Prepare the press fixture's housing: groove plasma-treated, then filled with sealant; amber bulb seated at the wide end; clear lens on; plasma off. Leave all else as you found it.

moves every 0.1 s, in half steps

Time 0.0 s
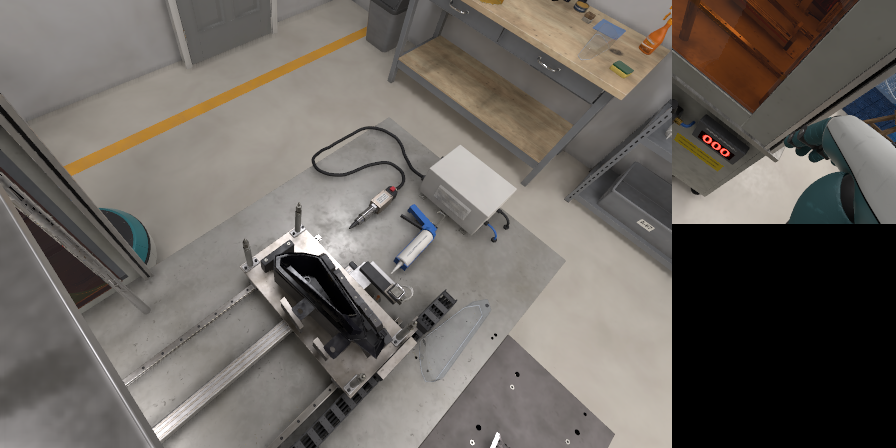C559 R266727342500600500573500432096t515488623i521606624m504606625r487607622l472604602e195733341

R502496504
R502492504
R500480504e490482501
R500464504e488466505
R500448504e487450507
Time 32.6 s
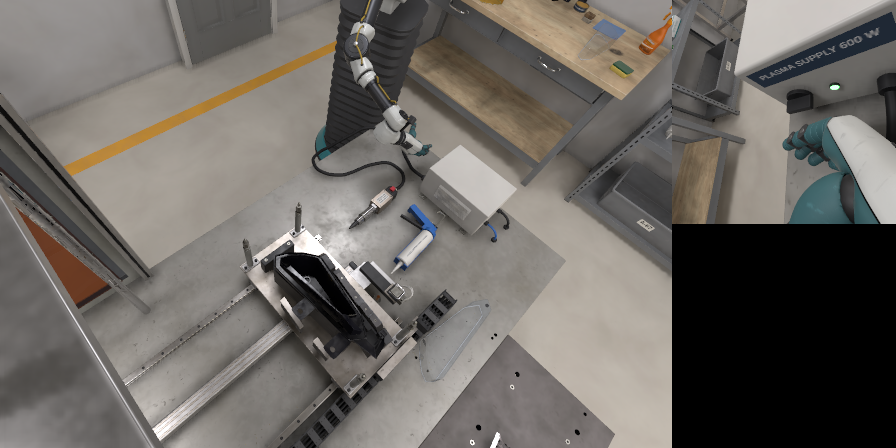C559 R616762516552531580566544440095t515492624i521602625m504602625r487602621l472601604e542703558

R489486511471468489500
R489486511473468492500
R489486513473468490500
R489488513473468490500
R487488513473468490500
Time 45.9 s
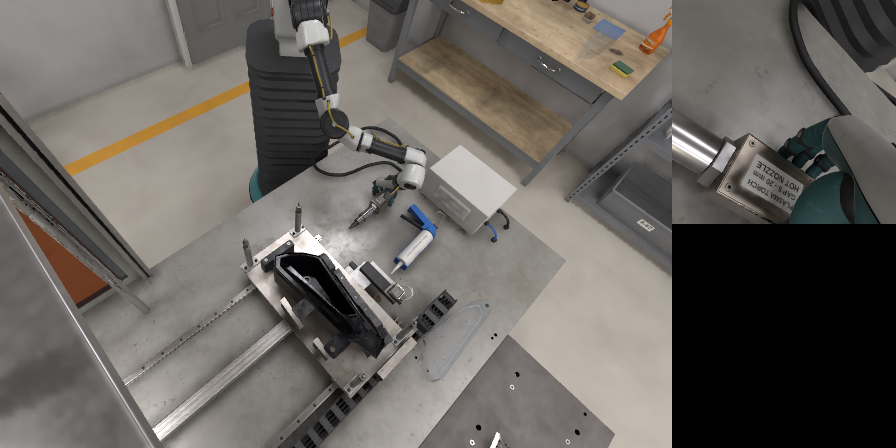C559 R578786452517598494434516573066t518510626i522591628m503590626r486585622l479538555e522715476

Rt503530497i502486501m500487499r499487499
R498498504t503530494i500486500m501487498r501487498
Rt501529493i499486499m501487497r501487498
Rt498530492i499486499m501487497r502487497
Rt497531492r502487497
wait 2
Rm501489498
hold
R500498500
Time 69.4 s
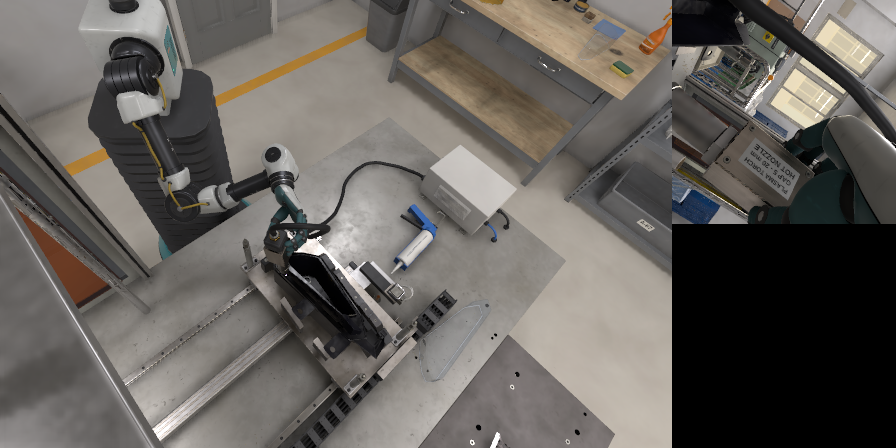C559 R485697352458513410591507459044t525523627i524583628m504581626r485574622l476553587e416724397

R507492489
R507494489
R507494489500500498500
R507494491500500496500
R507492491502498496500
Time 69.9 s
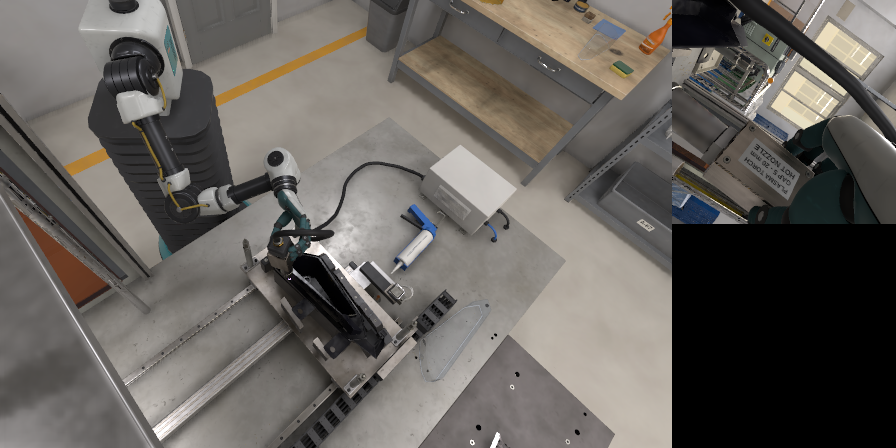C559 R487698349459514410591507460044t525523627i524583628m504581626r485574622l476553587e417723395

R507492491
R507492489
R507494489500500498500
R507494489
R507492491500498498500
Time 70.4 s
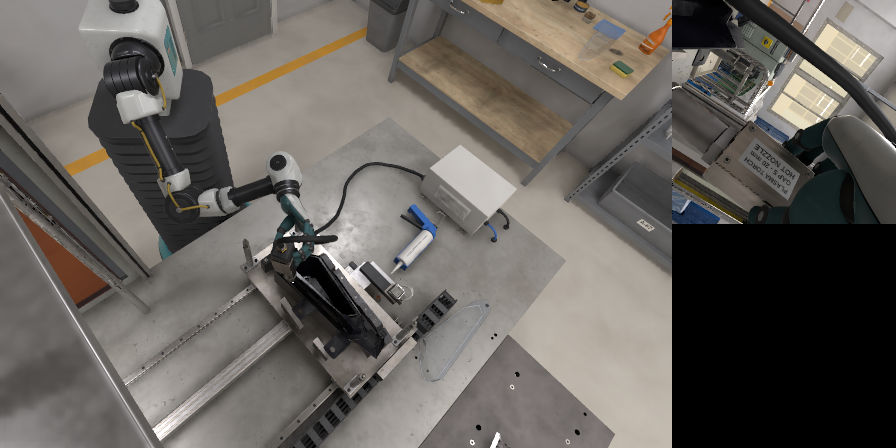C559 R490698346460516410592507461044t525523627i524583628m504581626r485574622l476553587e418721393

R507492491502498498500
R507492491
R507494489500498496500
R509494489
R507494489500498498500
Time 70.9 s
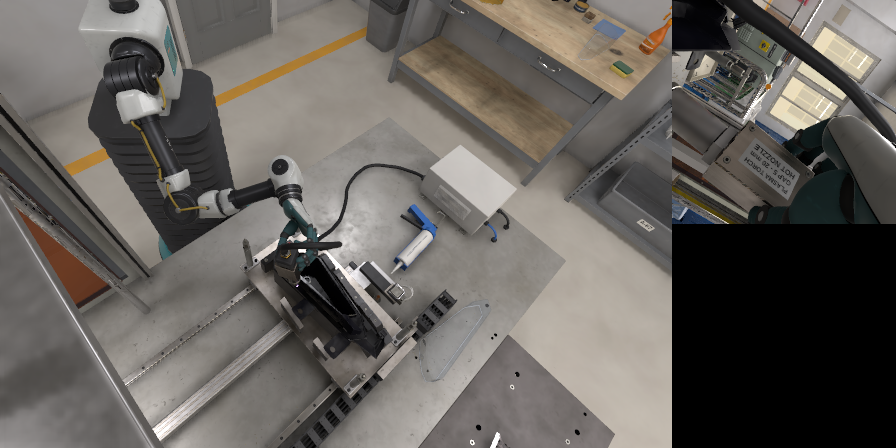C559 R492698342462517409593506463044t525523627i524583628m504581626r485574622l476553587e418719392

R507492491
R507492491502498498500
R509494491
R509494491
R507494491500498498500
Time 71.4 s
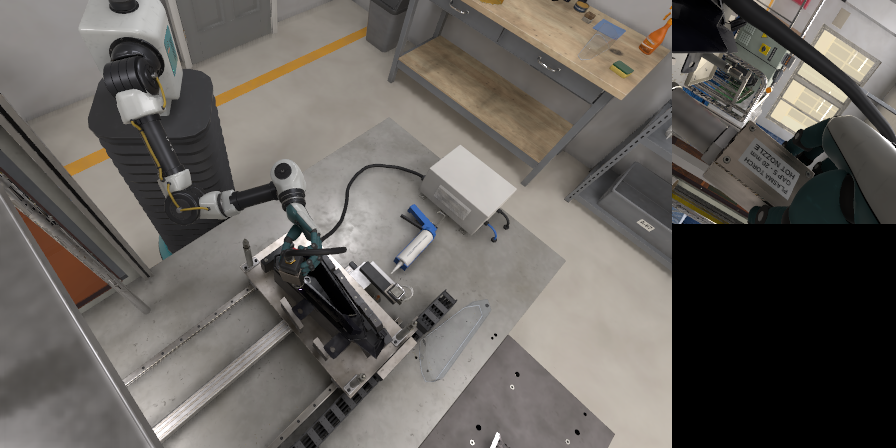C559 R495698339463518409593506464044t525523627i524583628m504581626r485574622l476553587e419718391

R507492491
R507492491500498498500
R507492491
R509492491500498498500
R507492491
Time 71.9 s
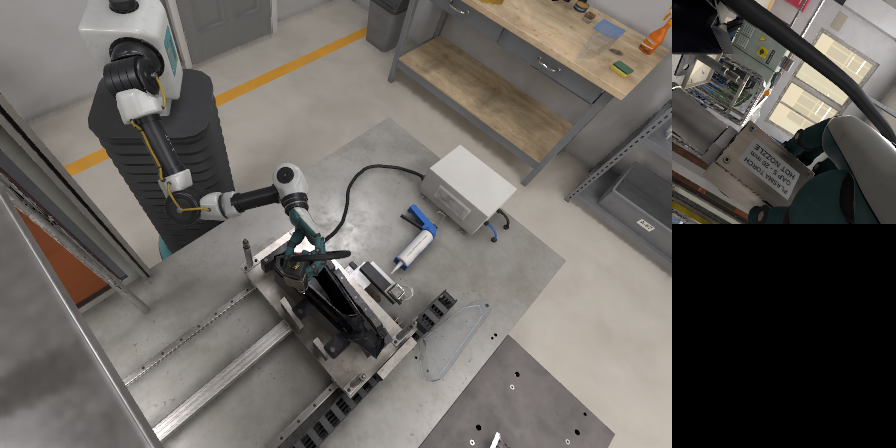C559 R497698336465519408594506465044t525523627i524583628m504581626r485574622l476553587e420717390

R509492491502498498500
R507494491
R507494489500498498500
R507494491500498498500
R509492491
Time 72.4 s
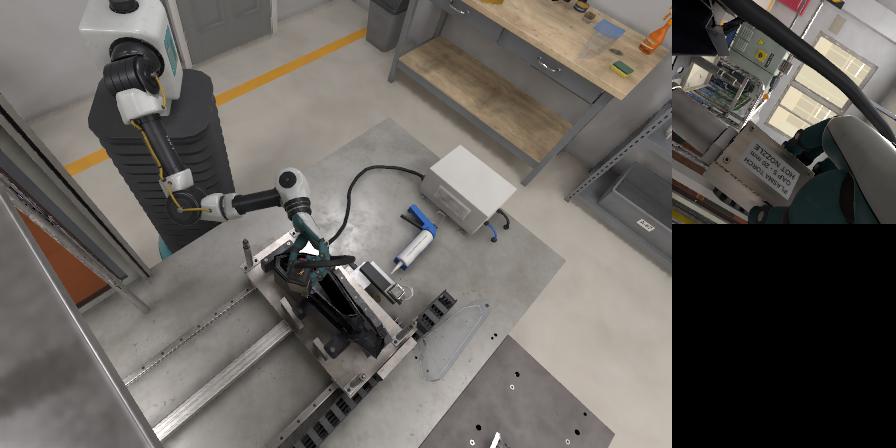C559 R500698334466520408594506467044t525523627i524583628m504581626r485574622l476553587e421715389

R509492491500498498500
R507494491500498498500
R507492491
R507492491500498498500
R507492491500498498500
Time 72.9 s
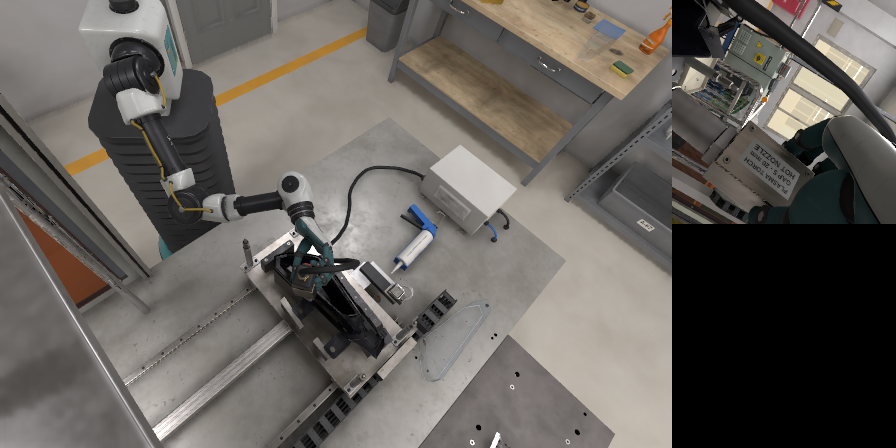C559 R503698330468520407595505469044t525523627i524583628m504581626r485574622l476553587e423714389

R509494491
R507492491500498498500
R507492491
R507492491500498498500
R509492491500498498500
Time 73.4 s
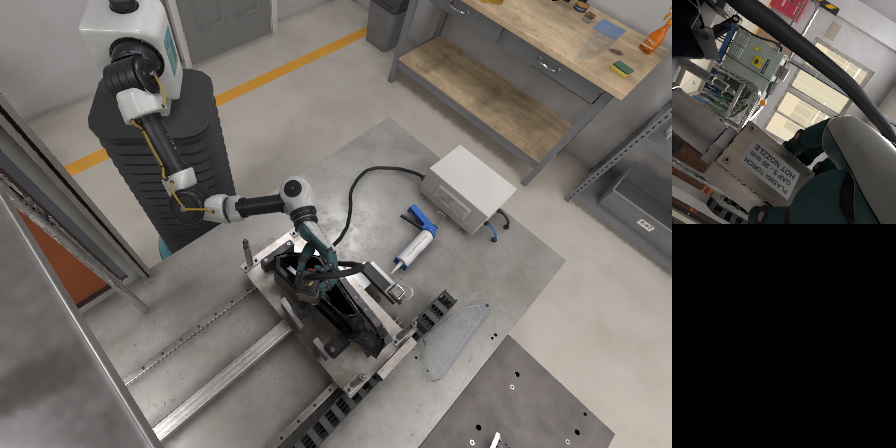C559 R505698328470521407595505470044t525523627i524583628m504581626r485574622l476553587e424713389

R509494491
R509492491500498498500
R507492491502498498500
R507492491
R507492491500498498500
